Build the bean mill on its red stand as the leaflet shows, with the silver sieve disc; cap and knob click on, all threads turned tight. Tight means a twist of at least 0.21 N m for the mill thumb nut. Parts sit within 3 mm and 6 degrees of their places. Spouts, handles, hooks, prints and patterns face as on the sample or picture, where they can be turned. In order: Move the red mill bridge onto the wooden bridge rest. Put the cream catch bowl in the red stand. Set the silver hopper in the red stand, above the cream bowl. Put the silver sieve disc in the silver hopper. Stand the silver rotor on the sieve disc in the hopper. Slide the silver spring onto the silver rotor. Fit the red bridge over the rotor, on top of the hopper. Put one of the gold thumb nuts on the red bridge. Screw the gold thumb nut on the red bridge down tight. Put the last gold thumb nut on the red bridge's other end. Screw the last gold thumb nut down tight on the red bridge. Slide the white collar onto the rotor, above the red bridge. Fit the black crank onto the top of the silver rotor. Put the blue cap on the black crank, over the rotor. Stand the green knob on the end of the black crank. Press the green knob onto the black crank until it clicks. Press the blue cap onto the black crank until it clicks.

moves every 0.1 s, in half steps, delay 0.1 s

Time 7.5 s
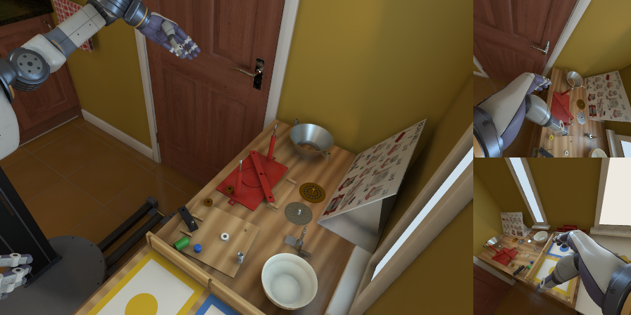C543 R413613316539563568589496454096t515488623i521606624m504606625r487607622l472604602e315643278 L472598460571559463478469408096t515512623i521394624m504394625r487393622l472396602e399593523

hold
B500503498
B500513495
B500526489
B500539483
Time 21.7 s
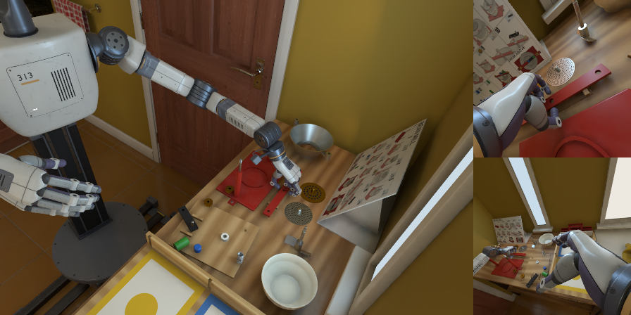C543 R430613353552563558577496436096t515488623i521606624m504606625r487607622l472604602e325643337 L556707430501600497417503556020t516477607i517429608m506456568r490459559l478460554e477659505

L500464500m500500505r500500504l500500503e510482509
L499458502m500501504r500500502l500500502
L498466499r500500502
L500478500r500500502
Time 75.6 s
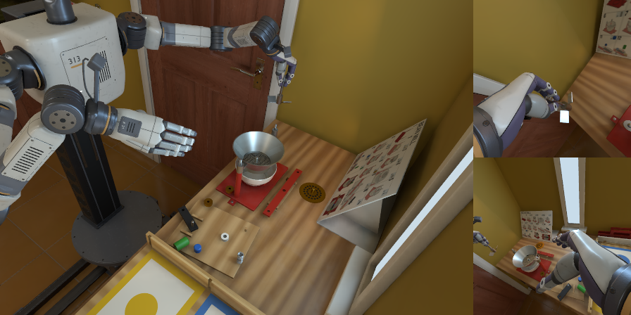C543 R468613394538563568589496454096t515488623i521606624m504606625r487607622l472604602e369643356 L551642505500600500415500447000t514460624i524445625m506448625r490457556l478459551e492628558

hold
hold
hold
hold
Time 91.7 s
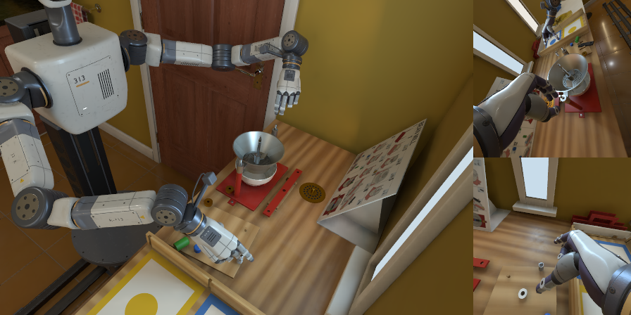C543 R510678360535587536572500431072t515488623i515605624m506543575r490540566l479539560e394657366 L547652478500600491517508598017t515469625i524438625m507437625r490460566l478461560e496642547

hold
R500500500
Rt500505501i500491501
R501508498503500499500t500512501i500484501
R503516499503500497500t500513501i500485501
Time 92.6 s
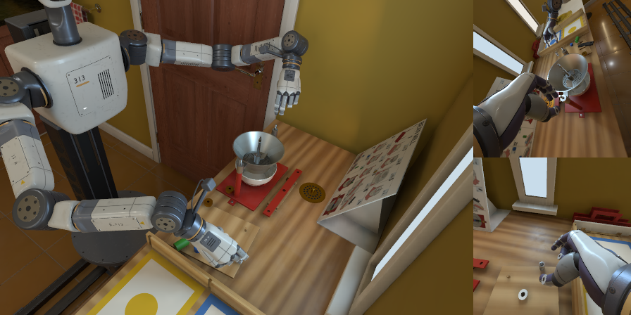C543 R510682359537585538572500431039t515508624i515580625m506543575r490540566l479539560e394659366 L547653478500600491517508598017t515469625i524438625m507437625r490460566l478461560e496642547

R503522497503500497500t500511500i500493500
R503520497504500495500t500509500i500495500
R501520496t500498500i500499500
R501520498504502495500t501510498i502485497m500500498r500501498l500500498
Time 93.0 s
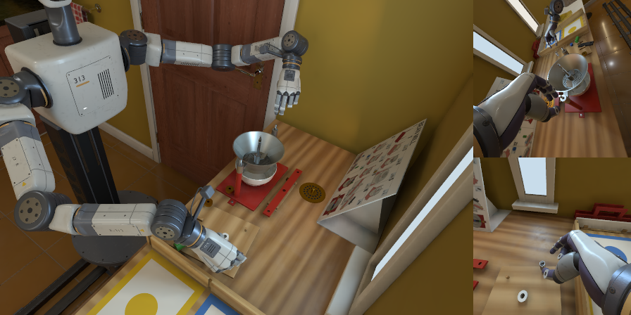C543 R511686359539582541572500431022t515521624i515571625m506543575r490540566l479539560e393662367 L547653478500600491517508598017t515469625i524438625m507437625r490460566l478461560e496642547

R503520497506502495500t500504500i500498500m500501500r500501500l500500499
R503522499
R503520497503500497500t500510498i500493498m500501500r500499500
R503518497503500497500t499500500i499502500m500499500r500499500
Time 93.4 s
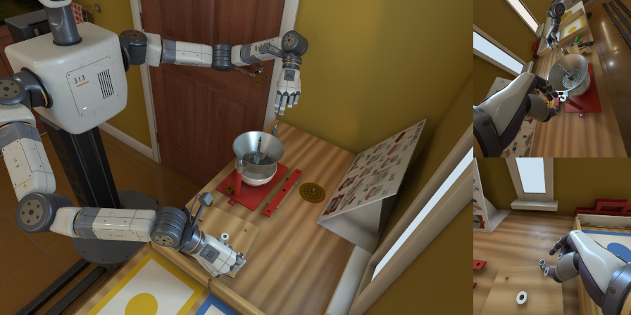C543 R512691359542580543572500430013t515526624i516566625m506544574r490540566l478539559e392665368 L547653478500600491517508598017t515469625i524438625m507437625r490460566l478461560e496642547

R501512498503500497500m500499500
Rt500495501
hold
Rr500501500
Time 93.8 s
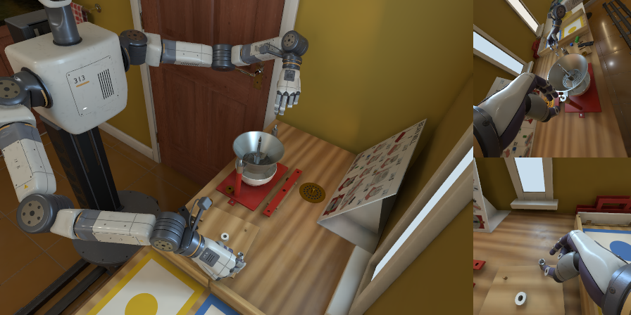C543 R512692358543579544572500430016t515525624i515569625m506543574r490540566l478539559e392666369 L547653478500600491517508598017t515469625i524438625m507437625r490460566l478461560e496642547

hold
R503506503
R509518511
R514528517
R516528517
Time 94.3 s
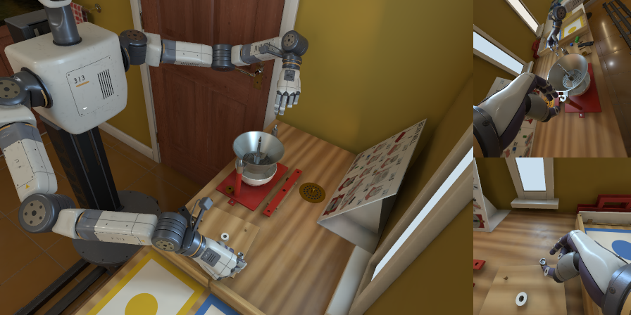C543 R513695360543579544572500430016t515525624i515569625m506543574r490540566l478539559e393666370 L547652478500600491517508598017t515469625i524438625m507437625r490460566l478461560e496642547

R513522512t500504500i500496500
R509518511
R506514508t500504500
Rt500503499i500497499
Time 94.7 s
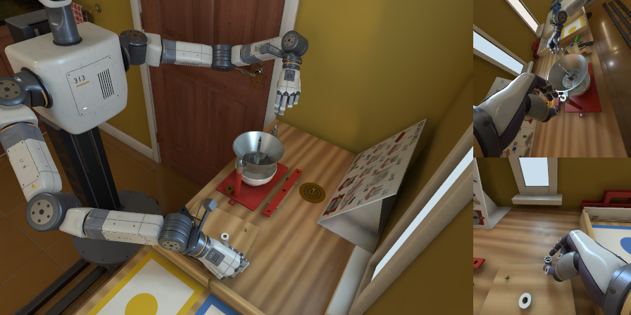C543 R515699362543579544572500430011t515528624i515566625m506543574r490540566l478539559e395668372 L547653478500600491517508598017t515469625i524438625m507437625r490460566l478461560e496642547

Rt500501500i500499500
Rt500502500i500497500
Ri500498501
Rt499503500i500497500
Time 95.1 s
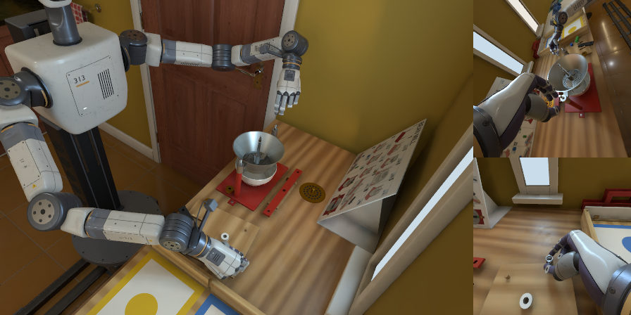C543 R515700363543579544572500430008t515530624i515563625m506543574r490540566l478539559e395669373 L547653478500600491517508598017t515469625i524438625m507437625r490460566l478461560e496642547

Rt499503500i500496500
Rt500503500i501495500
Rt500501500i500498500
Rt501505499i501494498m500500498r500500498l501500499
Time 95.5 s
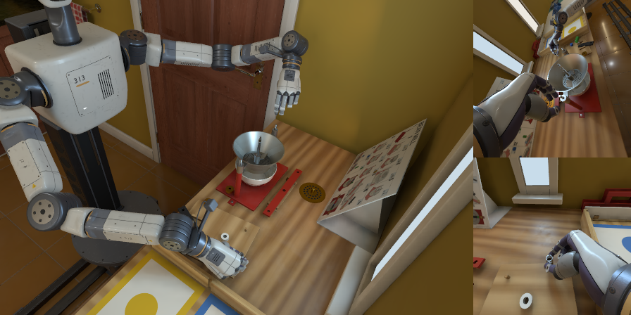C543 R515699363543579544572500430005t515532624i516561626m506543574r490540566l478539559e395669373 L547653478500600491517508598017t515469625i524438625m507437625r490460566l478461560e496642547

Rt501508498i501493497m500500497r500500497l501501497
Rm500500497
Rt501510497i501492498m500500497r500500497l501500497
Rm500500497r500500497l500500498
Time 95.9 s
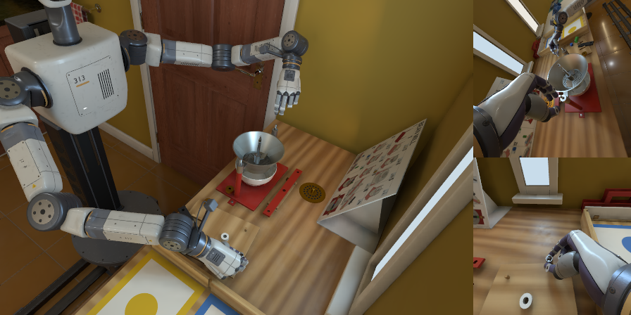C543 R515700362543579544572500430004t515533624i516560625m506543571r490540562l479540556e395669373 L547653478500600491517508598017t515469625i524438625m507437625r490460566l478461560e496642547

Rm500500497l500500498
Rt501508498m500500497r500500497l500500498
hold
R500498500m500500497r500501497l500501498
R500490500
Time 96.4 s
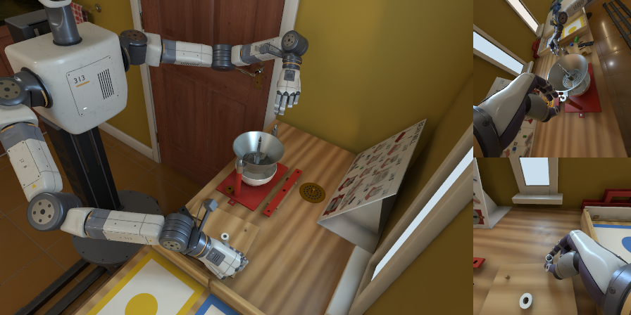C543 R515700362543579544571500430004t515533624i516560626m506544567r490540559l479540553e395669373 L547653478500600491517508598017t515469625i524438625m507437625r490460566l478461560e496642547

R501478503m500500497
R503458511500498500500m500501498r499501499l500501499
R506442529e505476489
R510436555500496500500
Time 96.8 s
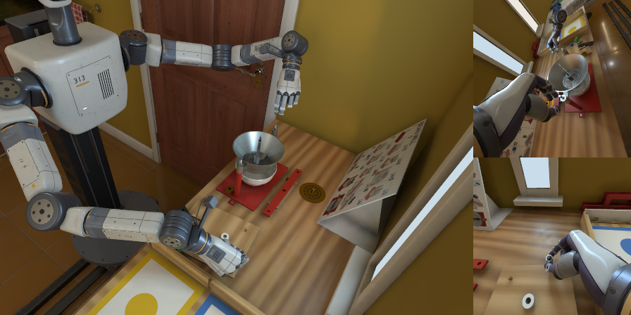C543 R516696363543579544572500430004t515533624i516560626m507544564r490541557l478541552e395667372 L547653478500600491517508598017t515469625i524438625m507437625r490460566l478461560e496642547

R515440580499494502500m500501499r500501499
R519444594500492500500
R518444596500492500500
R516446595
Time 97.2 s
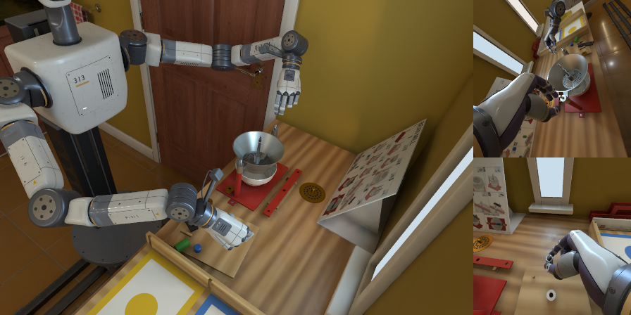C543 R518683377541579545574500433005t515533624i516560626m507545563r490542556l478541551e399664372 L547653478500600491517508598017t515469625i524438625m507437625r490460566l478461560e496642547

R516444595500494500500
R516446595500494500500
R517446593500494500500
R517444593502494501500e540470525
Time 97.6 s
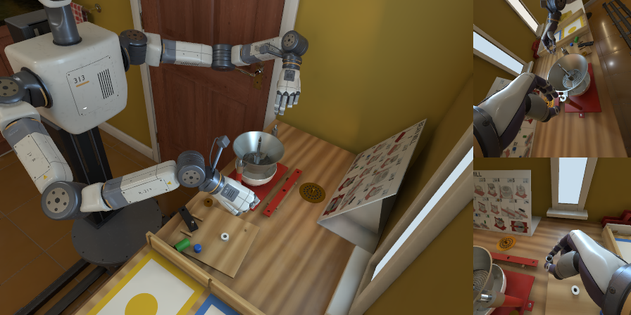C543 R522672397539579547577500436005t515533624i516560626m507545563r490543556l478541551e405661377 L547653478500600492517508598017t515469625i524438625m507437625r490460566l478461560e496642547

R516444595500494500500
R515444595500494500500
R514446596500494500500
R513446594500494500500
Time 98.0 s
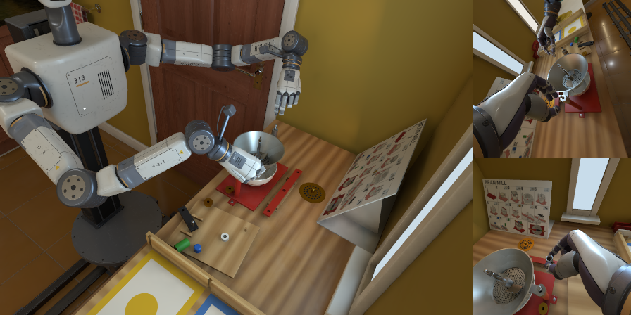C543 R526659418537579549580500439005t515533624i516560626m507545563r490543556l478541551e416654385 L547653478500600492517508598017t515469625i524438625m507437625r490460566l478461560e496642547

R513448594500494500500
R511448593500494500500e541458544
R509452593e535442534
R508474569500498500500e521444515
